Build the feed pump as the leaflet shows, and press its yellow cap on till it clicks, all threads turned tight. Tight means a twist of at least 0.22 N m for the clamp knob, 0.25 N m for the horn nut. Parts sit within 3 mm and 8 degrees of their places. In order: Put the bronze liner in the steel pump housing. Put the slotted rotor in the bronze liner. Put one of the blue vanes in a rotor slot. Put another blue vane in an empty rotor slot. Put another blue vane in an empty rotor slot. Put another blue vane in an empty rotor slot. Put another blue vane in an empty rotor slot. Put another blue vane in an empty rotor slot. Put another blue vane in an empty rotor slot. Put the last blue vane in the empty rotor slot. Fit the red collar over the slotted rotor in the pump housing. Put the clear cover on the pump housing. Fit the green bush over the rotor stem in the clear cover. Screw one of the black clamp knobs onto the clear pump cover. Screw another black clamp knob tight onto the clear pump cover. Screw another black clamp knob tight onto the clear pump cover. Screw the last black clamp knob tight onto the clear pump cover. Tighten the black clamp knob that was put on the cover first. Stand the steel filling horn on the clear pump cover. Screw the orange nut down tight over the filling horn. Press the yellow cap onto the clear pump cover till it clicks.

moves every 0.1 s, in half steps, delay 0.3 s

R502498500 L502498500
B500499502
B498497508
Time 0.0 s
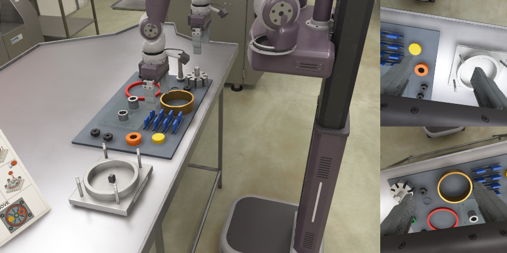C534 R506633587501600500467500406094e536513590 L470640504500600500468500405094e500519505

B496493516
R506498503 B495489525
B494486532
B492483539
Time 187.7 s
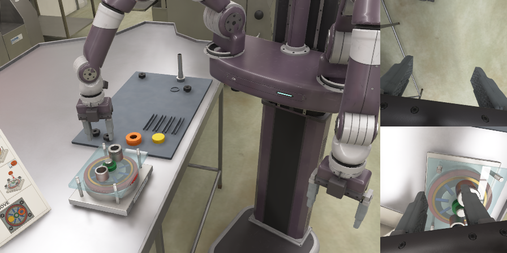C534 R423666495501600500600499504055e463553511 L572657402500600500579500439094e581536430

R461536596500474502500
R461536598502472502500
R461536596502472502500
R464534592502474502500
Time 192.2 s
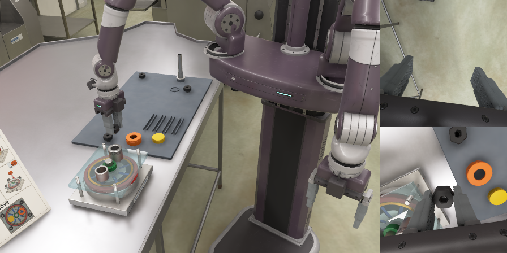C534 R431672513499600500549500587033e461553523 L572657402500600500579500439094e581536430

R551476446498464498500
R549478448498464500500
R547480452500468500500
R537484462500474498500
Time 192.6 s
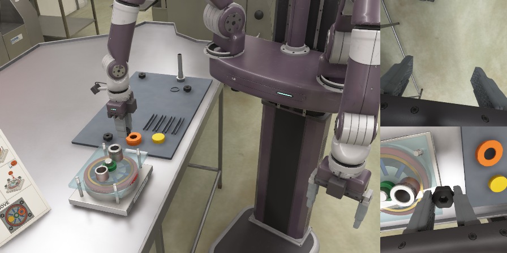C534 R443667501500600500525500597033e469547515 L572657401500600500579500439094e581536430

R528488473498480498500
R514492488
R504496499
R502498502500500500500
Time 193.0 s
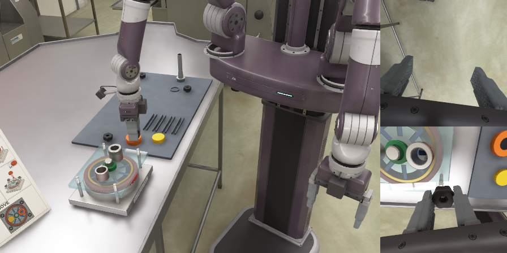C534 R451663491500600501503499600033e476543509 L572657401500600500579500439094e581536430

hold
hold
R500518502
R498536502
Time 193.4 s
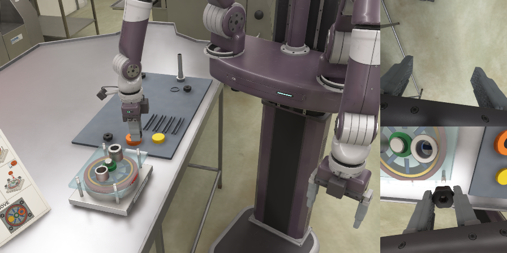C534 R452663490500600500501500600033e477543508 L572657401500600500579500439094e581536430

R498540502
R500534502
R500520502
hold
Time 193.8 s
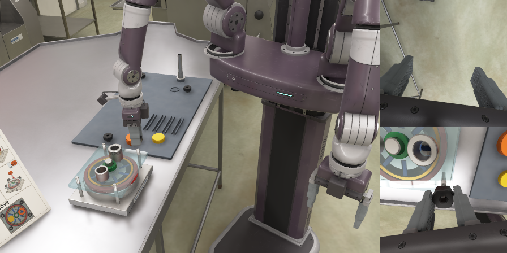C534 R452668490501600500501500600033e475546507 L572657401500600500579500439094e581536430

hold
hold
hold
R502500500
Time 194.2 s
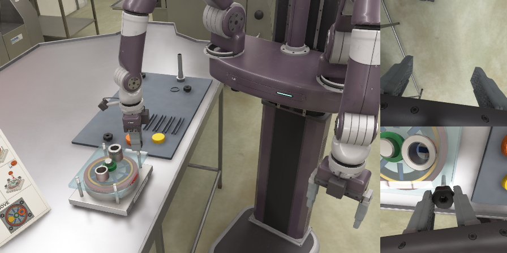C534 R452672490500600500501500600033e473550506 L572657401500600500579500439094e581536430

R502502500
R502506502
R502508502
R500510502
R500510502
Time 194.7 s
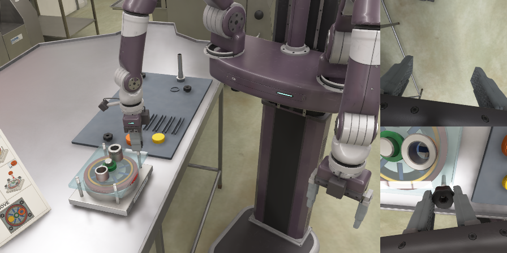C534 R452672490500600500501500600033e473550505 L572657401500600500579500439094e581536430

R502508502
R502508502
R502508500
R502508500
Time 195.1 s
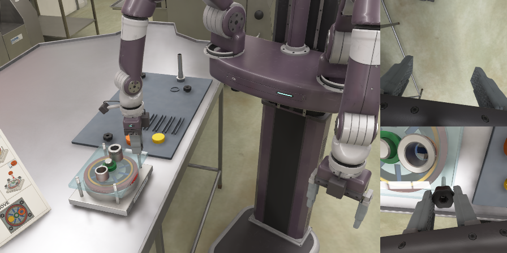C534 R452675490500600500501500600033e472552505 L572657401500600500579500439094e581536430

hold
R502504502
hold
hold
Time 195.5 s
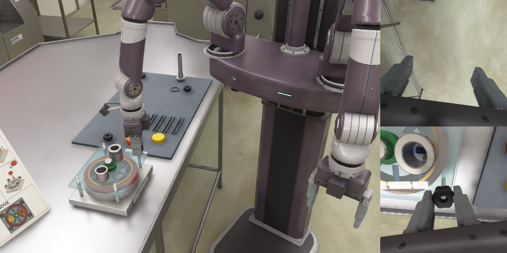C534 R452676490500600500501500600033e472554504 L572657401500600500579500439094e581536430

hold
R502504502500542500500
R502502502500584500500
R502502502500600500500
R502502502500602500500
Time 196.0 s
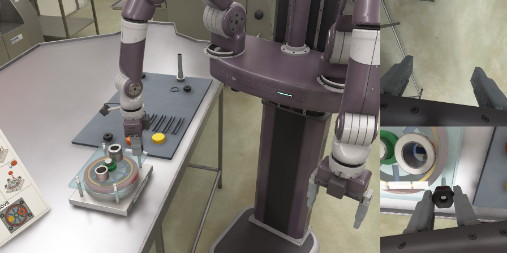C534 R452676490500600500501500600033e472554504 L572657401500600500579500439094e581536430

R502502502500604500500
R502502502500604500500
R502502502500604500500
R500500502500602500500
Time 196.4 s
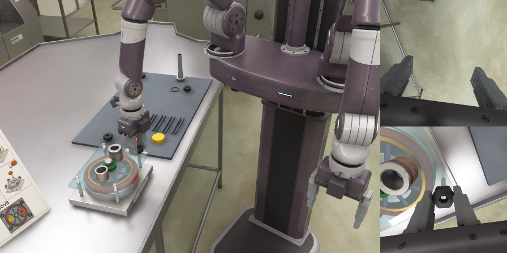C534 R452676490500600500564500577033e472554504 L572657401500600500579500439094e581536430

R500500502500602500500
R500500502500602500500
R500500502500602502500
R502500502500602502500
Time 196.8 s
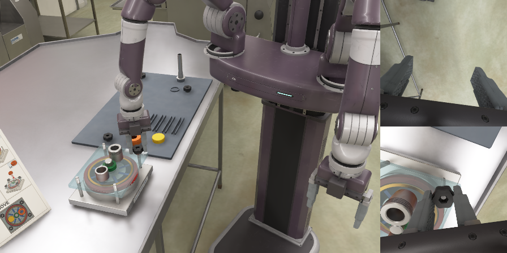C534 R452676490500600500599499510033e472554504 L572657401500600500579500439094e581536430

R502500502500602500500
R502500502500600500500
R502500502500600502500
R502500502500602500500
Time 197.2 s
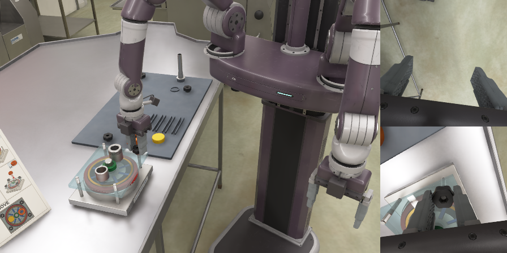C534 R451677490500600500578500437033e472554504 L572657401500600500579500439094e581536430

R502500502500602500500
R502500502500602500500
R502500502500602500500
R502500502500602500500
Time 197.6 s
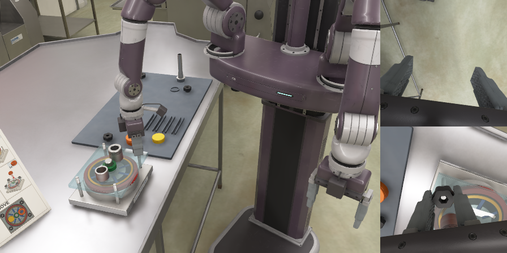C534 R451677490501600500513500401033e472554504 L572657401500600500579500439094e581536430

R502500502500602500500
R502500502500602500500
R502500502500602500500
R502500502500600500500
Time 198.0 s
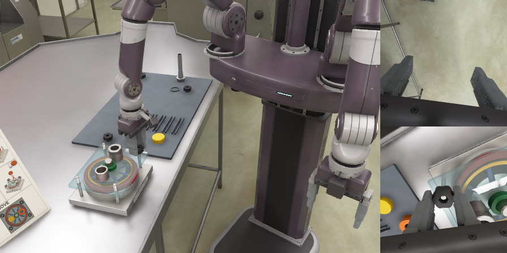C534 R451677490500600500440501420033e472554505 L572657401500600500579500439094e581536430

R502500502500600500500
R502500502500602500500
R502500502500602500500
R502500502500596500500
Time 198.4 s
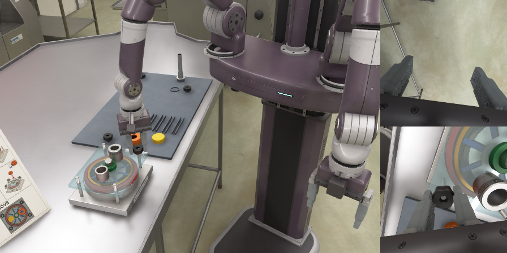C534 R452677491500600500401500484033e472554505 L572657401500600500579500439094e581536430

R502500502500560500500
hold
hold
hold
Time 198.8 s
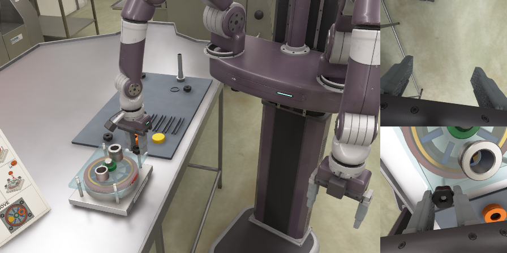C534 R452677491500600500417500556033e471554505 L572657401500600500579500439094e581536430

R502500502500500500511
hold
hold
hold
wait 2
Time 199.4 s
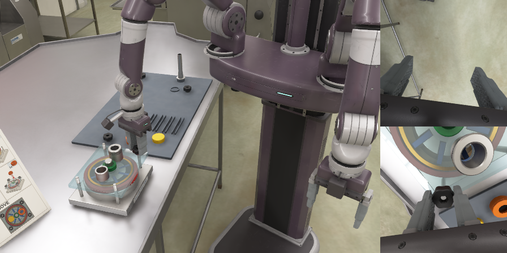C534 R452677490500600500422500563033e472554504 L572657401500600500579500439094e581536430

R500498500500476500500
R500498500500436500500
R500498502500406500500
R500498502500398500500
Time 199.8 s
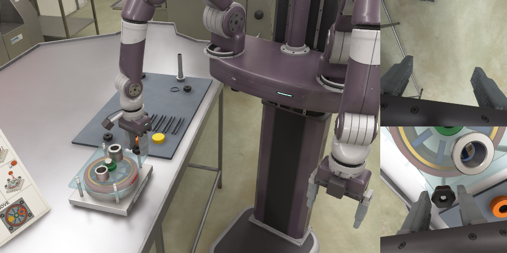C534 R452677491501600500421500561044e471554504 L572657401500600500579500439094e581536430

R500498502500396500500
R502500502500396500500
R502500502500398500500
R502498500500396500500
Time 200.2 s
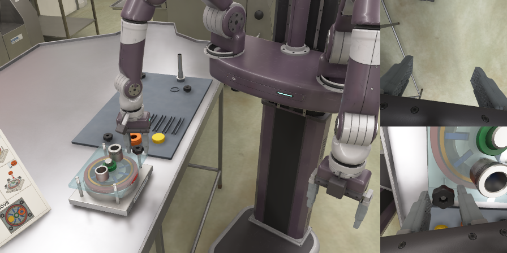C534 R451677491500600501400500497044e471554504 L572657401500600500579500439094e581536430

R500498500500396500500
R500498502500396500500
R502498502500396500500
R502498500500396500500
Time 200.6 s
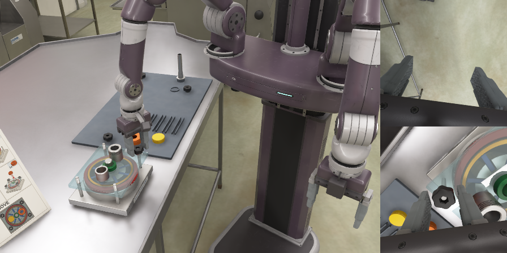C534 R452677490500600501432501427044e471554504 L572657401500600500579500439094e581536430

R502498500500396500500
R502500502500398500500
R500500502500398500500
R502498502500396500500
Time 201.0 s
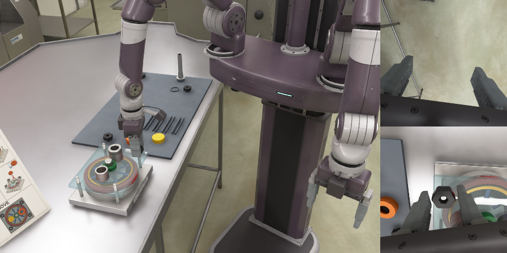C534 R452677490500600500504500400044e471554504 L572657401500600500579500439094e581536430

R502498502500396500500
R502498502500398500500
R502498502502396500500
R500498502502396500500
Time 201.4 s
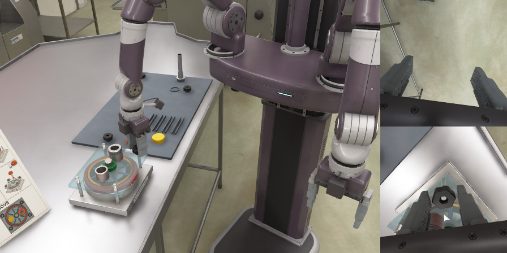C534 R452677490500600500573500432044e471554504 L572657401500600500579500439094e581536430

R500500500500396500500
R502498500500396500500
R502498502500396500500
R500498502500396500500
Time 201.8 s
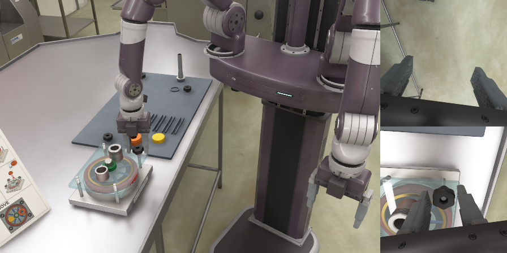C534 R451677490500600501600500503044e471554504 L572657401500600500579500439094e581536430

R500498502500398500500
R502498502500398500500
R502498502500398500500
R502498500498396500500
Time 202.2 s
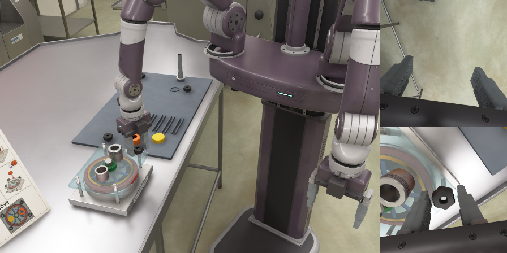C534 R451677490500600501568499573044e471554504 L572657401500600500579500439094e581536430

R502498500498418500500
R500498502500462502500
hold
R502500502500500500500
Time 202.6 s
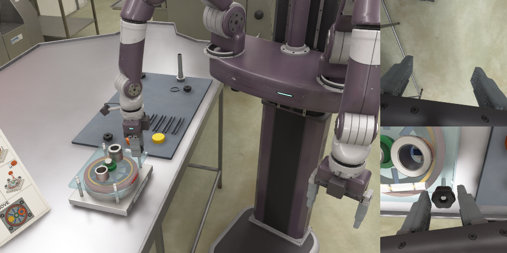C534 R452677490501600500499500600044e471554504 L572657401500600500579500439094e581536430

hold
hold
R500498500500500500460
R500498500500500500460
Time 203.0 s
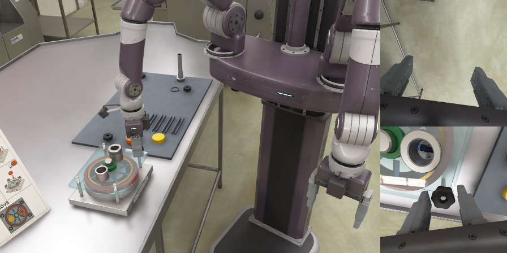C534 R452677491500600500489500599044e471554504 L572657401500600500579500439094e581536430

R502498502500500500467
hold
R502498502500524500500
R502498502500566500500
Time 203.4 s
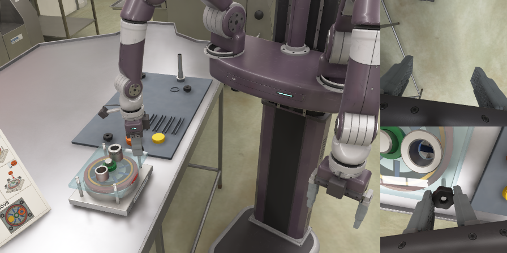C534 R451677490500600501489500599033e471554504 L572657401500600500579500439094e581536430

R502498502498594500500
R502498502498602500500
R502498502500604500500
R502498500500604500500
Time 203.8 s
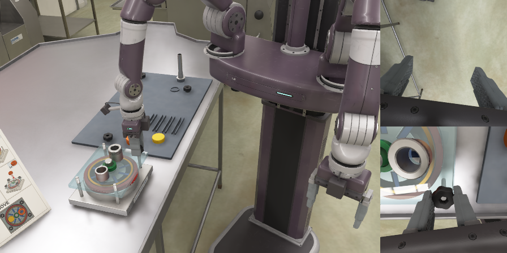C534 R451677490500600500522500598032e471554504 L572657401500600500579500439094e581536430

R502498500500604500500
R502498500500604500500
R502498500500602500500
R502498500500602502500
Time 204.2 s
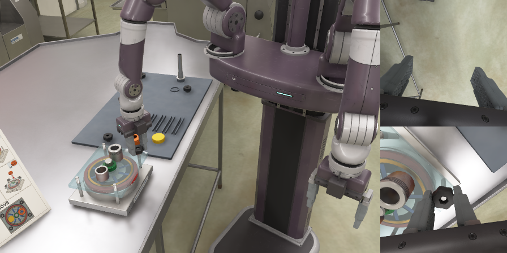C534 R452677490500600501584499554032e471554504 L572657402500600500579500439094e581536430

R500498500500604502500
R500498500500604502500
R500498500500604502500
R500498500500604502500
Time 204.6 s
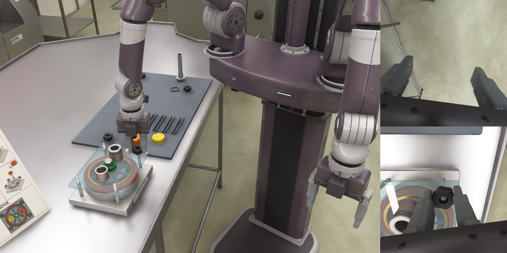C534 R452677490501600500598500479032e471554504 L572657402500600500579500439094e581536430

R500498500500604500500
R500498500500602500500
R500498500500604502500
R500498500500604500500
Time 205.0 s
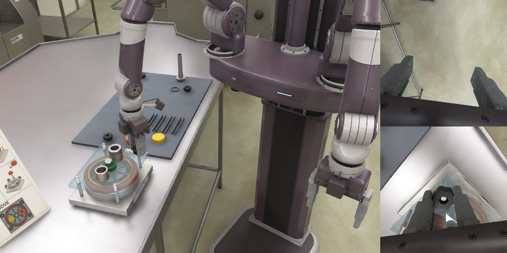C534 R452677490501600500554500416032e471554504 L572657402500600500579500439094e581536430

R500498502500604500500
R500498502500604500500
R500498502500604500500
R500498502500604500500
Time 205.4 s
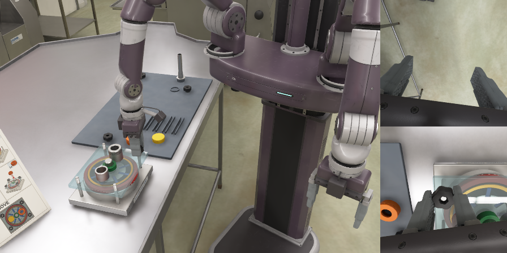C534 R452677490501600500479500402032e471554504 L572657401500600500579500439094e581536430

R500498502500604500500
R500498502500604500500
R502498502500604500500
R502498502500602500500
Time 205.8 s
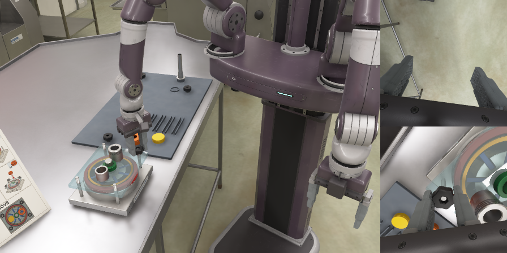C534 R452677490500600500416500446032e471554504 L572657401500600500579500439094e581536430

R502498502500604500500
R502498502500604500500
R502498502500580500500
R502498502500538500500
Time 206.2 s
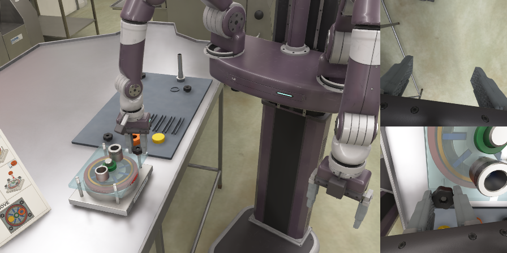C534 R452677490500600500402500521032e471554504 L572657401500600500579500439094e581536430

R502498502500510500500
hold
hold
hold
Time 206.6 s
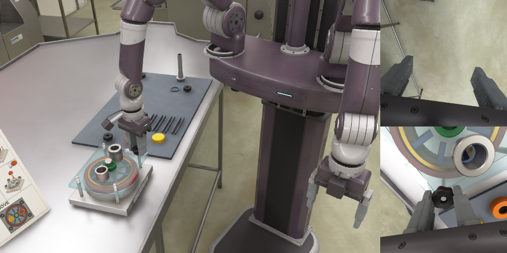C534 R452677490500600500422500563032e471554504 L572657401500600500579500439094e581536430

hold
hold
R501498504
hold
hold
R502498502
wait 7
R502498502500500500511
hold
hold
hold
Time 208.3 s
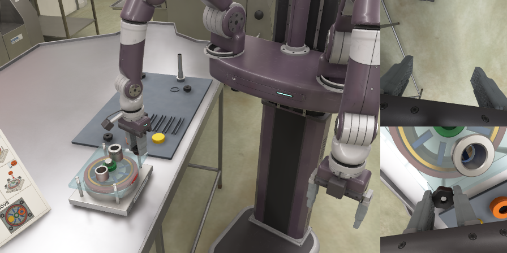C534 R452677490500600500422500563032e471554504 L572657401500600500579500439094e581536430

R500498500500490500500
R500498502500452500500
R501498504500416500500
R502498502500400500500
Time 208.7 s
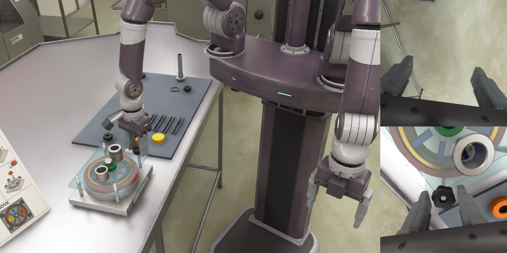C534 R452677490500600500422500562043e471554504 L572657401500600500579500439094e581536430

R502498502500396500500
R500500502500396500500
R500500502500398500500
R502498500500398500500
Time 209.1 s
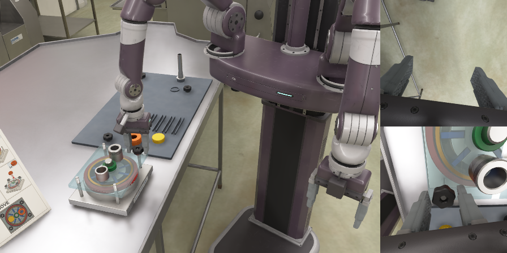C534 R452677491500600501400500504043e471554504 L572657401500600500579500439094e581536430

R502498500500396500500
R502498502500396500500
R502498502500396500500
R500498502500396500500
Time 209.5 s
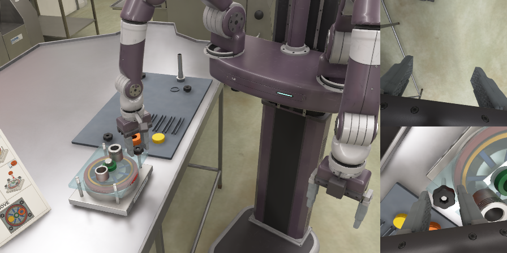C534 R452677491500600500426500433043e471554504 L572657401500600500579500439094e581536430

R500498502500396500500
R500498502500398500500
R502498500500398500500
R502498500500396500500
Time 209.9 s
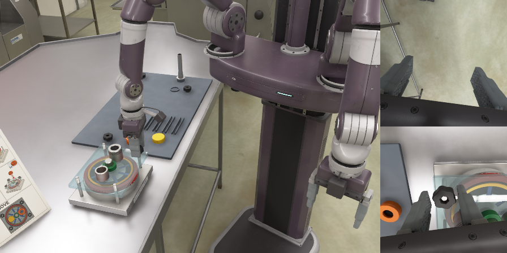C534 R452677491500600500496500400043e471554504 L572657401500600500579500439094e581536430

R502498502502396500500
R500500502502396500500
R500500502500396500500
R502498502500398500500
